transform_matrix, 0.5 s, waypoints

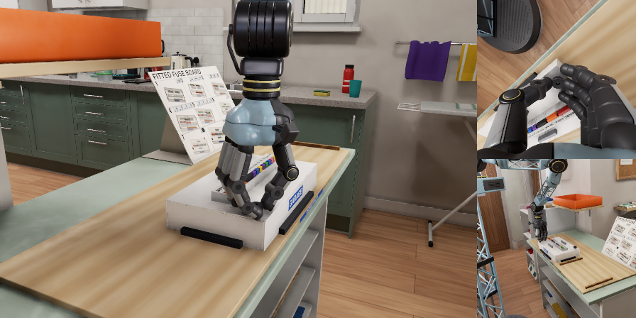R 506 -49 95, 0 -1 -100, 95 30 0, 18, tips 0 -19 175, 30 15 177, 0 22 178, -30 15 176. Camera 584 564 352, -7 -96 -29, -100 7 2
matrix: -0.298 0.955 -0.003 0.506 0.955 0.298 -0.006 -0.049 -0.005 -0.004 -1.000 0.095; gripper: 0.018; thumb: 0.000 -0.019 0.175; index: 0.030 0.015 0.177; middle: 0.000 0.022 0.178; ring: -0.030 0.015 0.176

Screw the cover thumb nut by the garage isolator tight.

matrix: 0.627 0.779 0.003 0.506 0.779 -0.627 -0.014 -0.049 -0.009 0.011 -1.000 0.094; gripper: 0.003; thumb: 0.000 -0.013 0.173; index: 0.030 0.016 0.177; middle: 0.000 0.015 0.176; ring: -0.030 0.016 0.176
